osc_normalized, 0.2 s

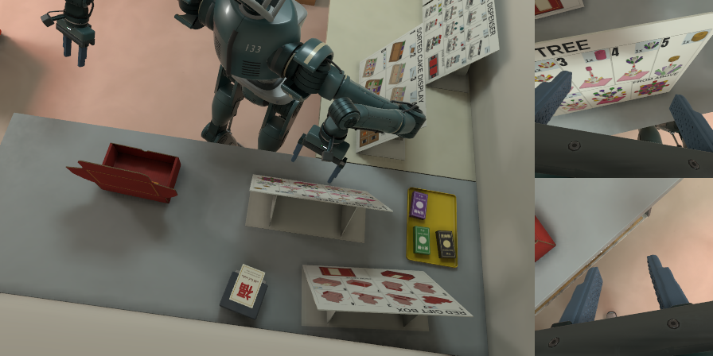R 408 -432 246, 50 0 -87, 0 -100 0, 50. L 272 394 315, 38 3 -93, 10 -99 1, 108. Base. Camera 725 473 1313, -33 -15 -93, -60 80 8

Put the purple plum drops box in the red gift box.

[0.000, 0.000, 0.000, 0.000, 0.000, 0.000, 0.08, -0.132, 0.265, -0.021, -0.052, 0.060, 0.220, -0.96, 0.000, 0.000, 0.000]
